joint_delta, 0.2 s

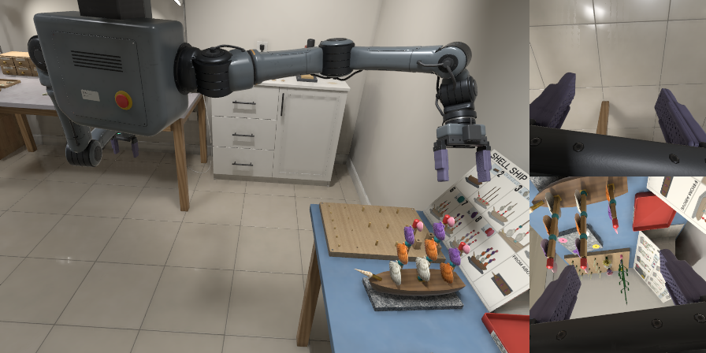R joints 102 55 76 57 69 30 -50, -7 -888 1072, -57 -19 -80, 33 -95 0, 94. L joints 0 2 15 99 10 -100 -25, 415 369 710, 0 0 -100, 0 100 0, 94. Torso joints 386. Base. Camera -758 -571 1430, 84 18 -51, 25 -97 6

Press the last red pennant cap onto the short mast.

done
